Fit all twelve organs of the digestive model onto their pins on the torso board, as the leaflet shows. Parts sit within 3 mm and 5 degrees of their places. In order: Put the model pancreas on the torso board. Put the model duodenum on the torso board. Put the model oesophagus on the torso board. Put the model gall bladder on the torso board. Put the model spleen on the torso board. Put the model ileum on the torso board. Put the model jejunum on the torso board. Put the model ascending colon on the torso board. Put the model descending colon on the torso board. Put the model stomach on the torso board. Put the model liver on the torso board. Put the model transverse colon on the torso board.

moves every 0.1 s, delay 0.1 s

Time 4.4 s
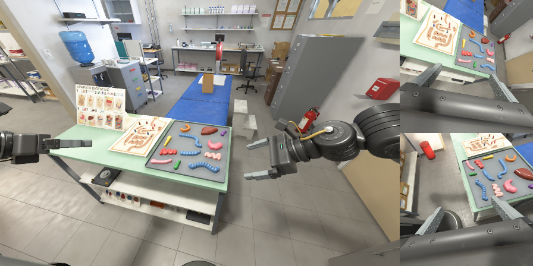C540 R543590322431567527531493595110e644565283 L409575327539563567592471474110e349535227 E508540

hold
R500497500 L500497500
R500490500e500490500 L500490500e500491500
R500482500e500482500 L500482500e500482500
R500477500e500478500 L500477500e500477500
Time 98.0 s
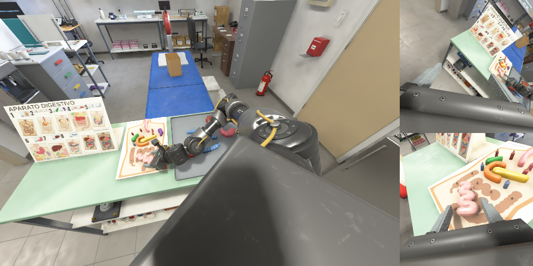C549 R437653339421557522526498597066e538594370 L371571202464563569571471564110e424532099 E450549

R500500500500500500460
R500500500500500500460
R500500500500500500460
R501500499500500500460
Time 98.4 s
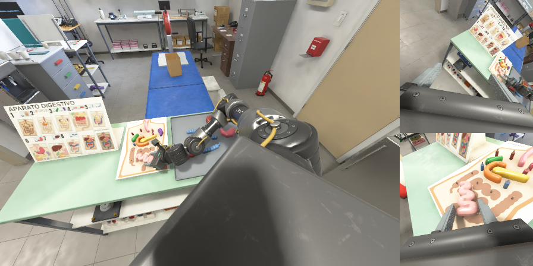C549 R437653339421557522526498597050e538594370 L371571202464563569571471564110e424532099 E450549

R501500500500500500490
R500500500500500500490
R500500500500500500490
hold
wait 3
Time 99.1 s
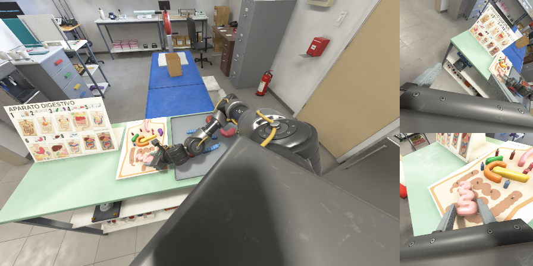C549 R438653339421557522526498597049e539594370 L371571202464563569571471564110e424532099 E450549

R500490500
R500479501500499500500
R499472502500495500500
R498472504500491500500
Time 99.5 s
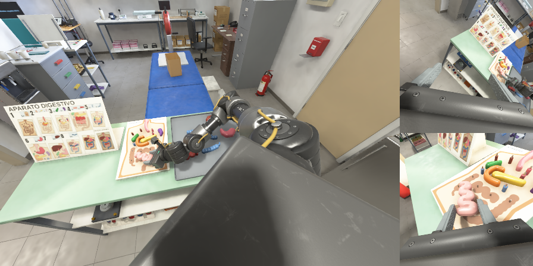C549 R438648339421557521524498597049e539592371 L371571202464563569571471564110e424532099 E450549

R498480505500487500500e506468511
R499491507500484500500
R499497507500483500500
R499499507500483499500
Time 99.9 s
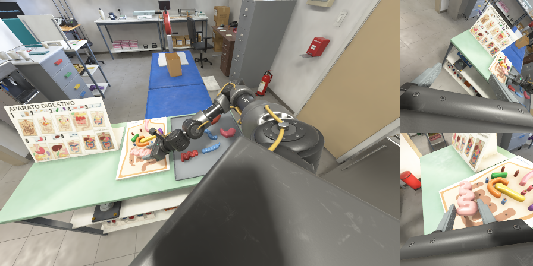C549 R437641341418557505505498600049e542580376 L371572202464563569571471564110e424532099 E450549

R499500507500483500500
R499501507500483500500
R500504507500483500500
R500506507500483500500
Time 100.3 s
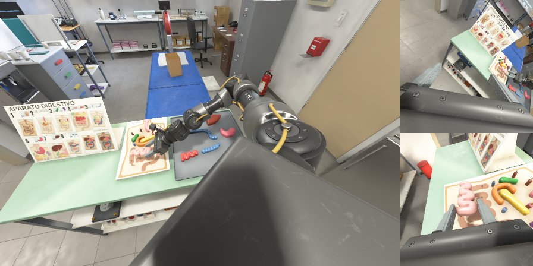C549 R436642344420557485480498598049e545575377 L371572202464563569571471564110e424532099 E450549

R500512506500487500500
R500515504500491500500
R500515502500495500500
R500513500
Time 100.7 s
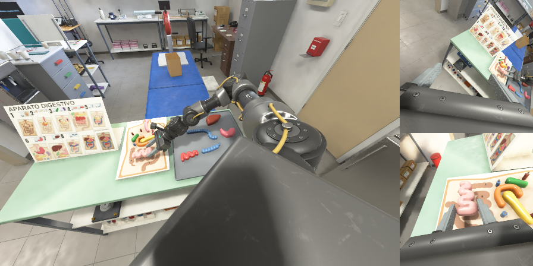C549 R436647346423558471464498593049e543574377 L371572202464563569571471564110e424532099 E450549

R501508499
hold
hold
hold
hold
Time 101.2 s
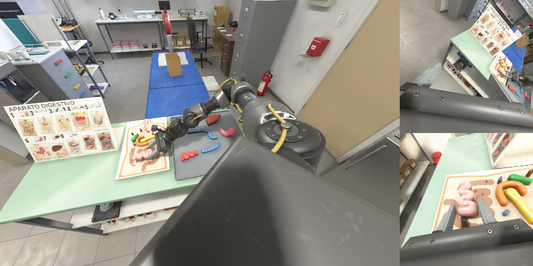C549 R436650346424558471463498593049e542576376 L371572202464563569571471564110e424532099 E450549

R500502501
R500504501
R501505501
R501506500
R500506500
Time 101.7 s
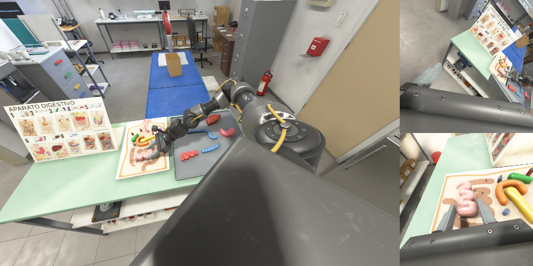C549 R437651347424558471463498593049e542577376 L371572202464563569571471564110e424532099 E450549

R500506500
R500505500
R500505500
R500505500
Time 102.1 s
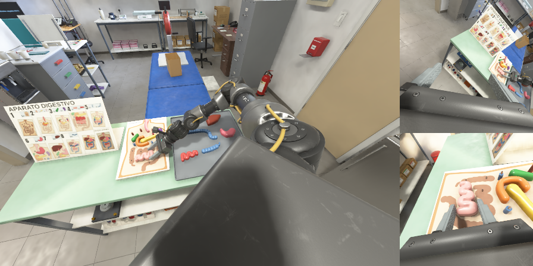C549 R437654347424558471463498593049e542579376 L371572202464563569571471564110e424532099 E450549

R500506500
R500504500
hold
hold
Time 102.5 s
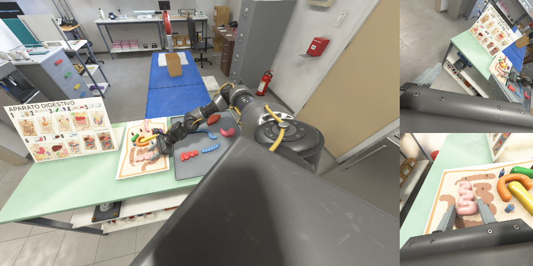C549 R436656347424557471463498593049e541580375 L371572202464563569571471564110e424532099 E450549

R500500500500500500510
R500500500500500500505
hold
hold
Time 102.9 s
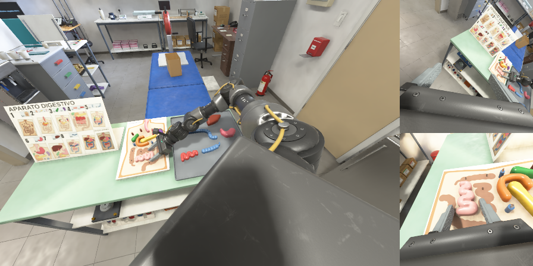C549 R436656347424558471463498593055e541580376 L371572202464563569571471564110e424532099 E450549

hold
hold
R500489500e501490503
R501478501501501500500
R506472502501506498500
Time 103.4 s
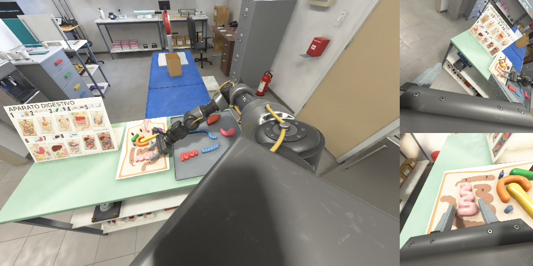C549 R436653347423557471463498593054e541578376 L371571202464563569571471564110e424532099 E450549

R512475501501511496500
R516482502501516495500
R518492503501517494540
R518499504500518494540
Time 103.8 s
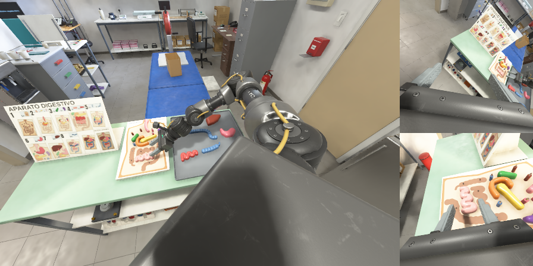C549 R442644348423562486480498598054e547572377 L371571202464563569571471564110e424532099 E450549

R518501504500518494540
R519502503500518493540
R519501502500518493500
R519501502499518494500
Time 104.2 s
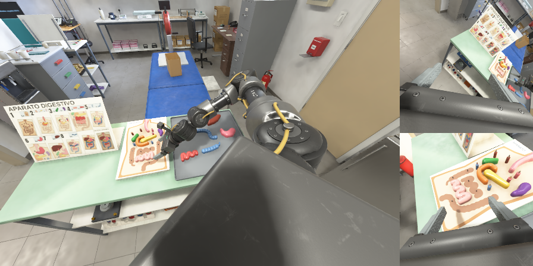C549 R450644349428569506506498600106e551571377 L371571202464563569571471564110e424532099 E450549

R520502502499518494500e490492502
R520502502498518494500
R519501502498518494500
R519502501497518493500
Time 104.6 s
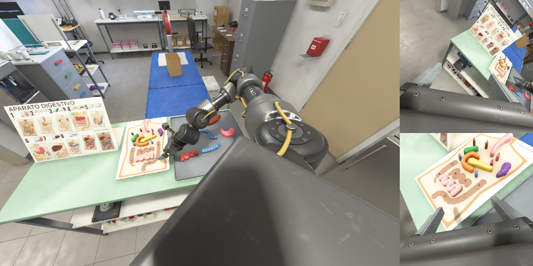C549 R458645350438575522532499595110e548568378 L371572202464563569571471564110e424532099 E450549

R520502501497518493500
R520501502497519494500
R520501502497519494500
R521502502497519494500
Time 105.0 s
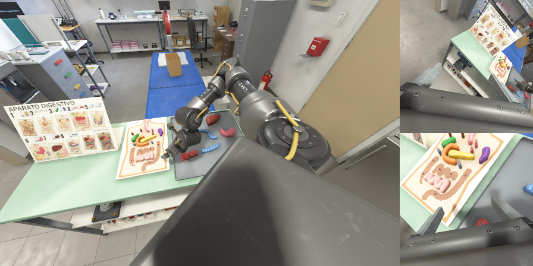C549 R466645350451581532555500583110e533562379 L371572202464563569571471564110e424532099 E450549

R521502503496519494500e445473488
R521501502496519494500e452478487
R522501502496519494500e461482487
R522501501496519495500e472486488
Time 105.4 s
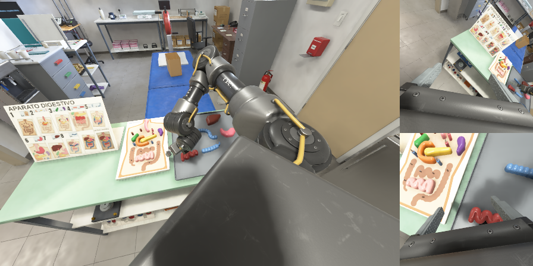C549 R475645351466586538575501566110e513552375 L371572202464563569571471564110e424532099 E450549

R522502501495519495500e482490493
R521501500494519496500e491490496
R521503499494518496500
R518504499495516497500
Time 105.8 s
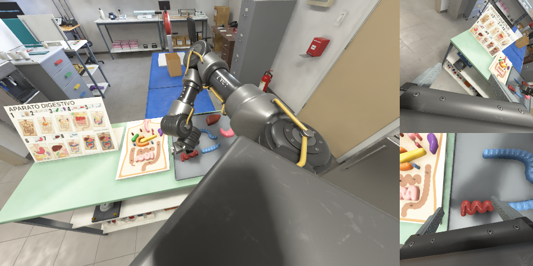C549 R484646351481590539590501543110e506547372 L371571202464563569571471564110e424532099 E450549

R514505500496512498500
R509508500498508499500
R506510499498506499500
R503507499
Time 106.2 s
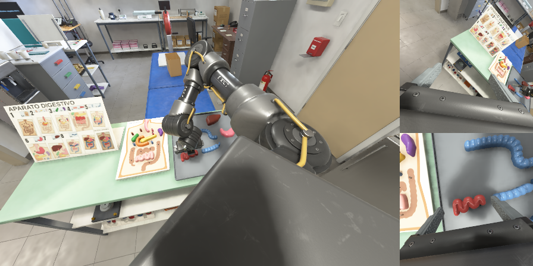C549 R489648350489592537596500528110e507547372 L371571202464563569571471564110e424532099 E450549

hold
hold
R500508501
R500517501
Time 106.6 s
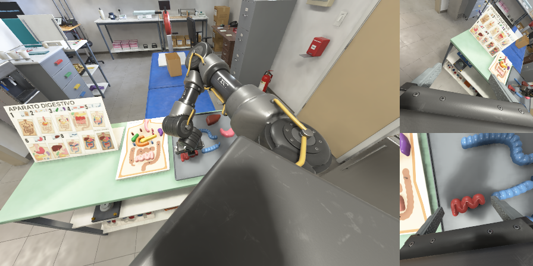C549 R489650350490593536596500527110e507549373 L371571202464563569571471564110e424532099 E450549

R500522501
R500520501
R500515500
R500510499
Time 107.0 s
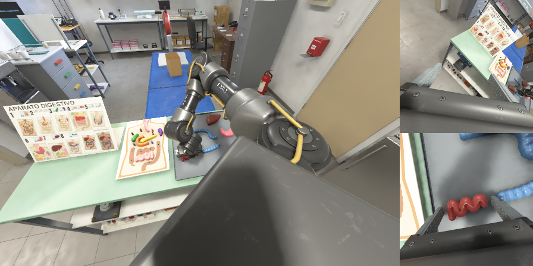C549 R489658351490593536596500527110e508556373 L371571202464563569571471564110e424532099 E450549

hold
hold
hold
R500500501500500501460
R500500500500500501460
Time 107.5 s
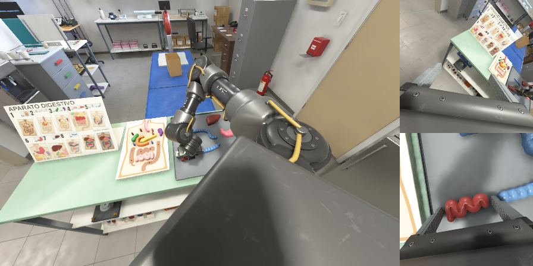C549 R489660350490593536596500527110e508559373 L371571202464563569571471564110e424532099 E450549

R501500500500500500460
R500500500500500500490
R500500500500500500490
R500500500500500500490
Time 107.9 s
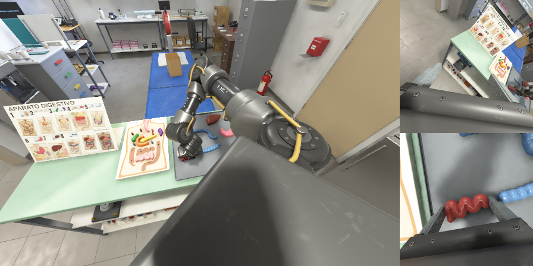C549 R489660351490593536596500527098e509559373 L371571202464563569571471564110e424532099 E450549

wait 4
R500490500
R499479500
R490469501
R480466501500501500500e485464493
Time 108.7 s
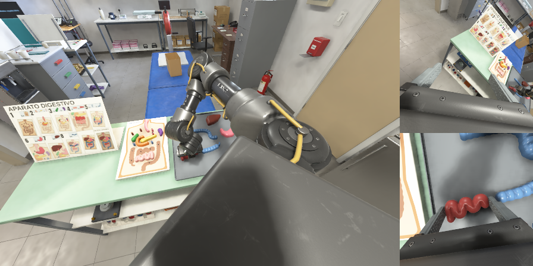C549 R489656351489593536596501527098e509555373 L371571202464563569571471564110e424532099 E450549

R466475503
R455488504500501499500
R451497505500501500500
R450499505500501501500
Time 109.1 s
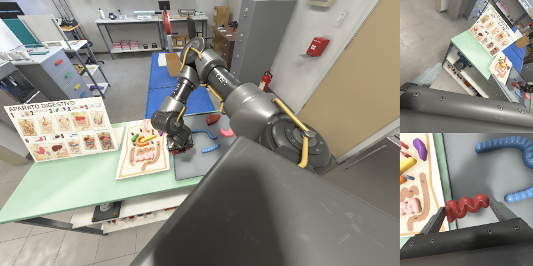C549 R476646352491593536597500525098e502544370 L371571203464563569571471564110e424532099 E450549

R451500505500501501500
R451499504500502500500
R451499504e473499483
R450499504500501501500
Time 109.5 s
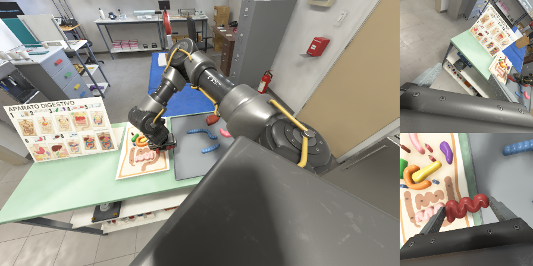C549 R455646354491593536597500523098e492545365 L371571202464563569571471564110e424532099 E450549

R451499505
R453500505500501501500
R462504504
R474508502
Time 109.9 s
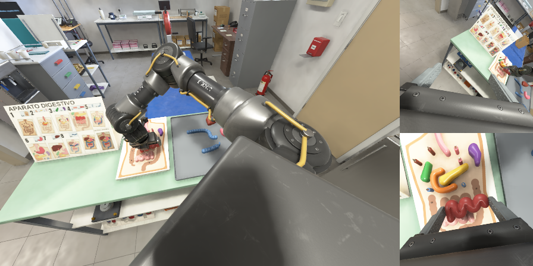C549 R435646356492593536598500522098e482546357 L371571202464563569571471564110e424532099 E450549

R487511501
R496511501
R500508501
hold
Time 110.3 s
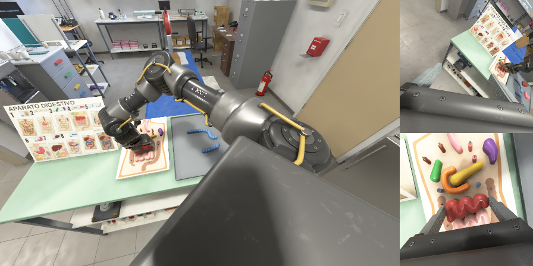C549 R428650356492593536598500522098e477550354 L371571202464563569571471564110e424532099 E450549

hold
hold
R501500499500501500500
R501503500
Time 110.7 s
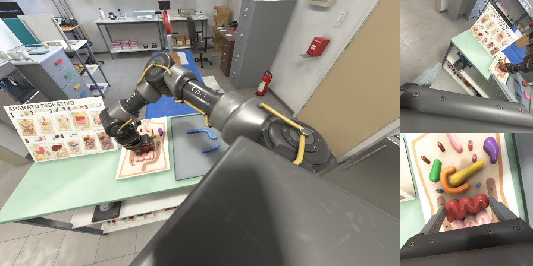C549 R428651356491593536598501522098e477551354 L371571202464563569571471564110e424532099 E450549

R501505500
R500506500
R500506500
R500506500
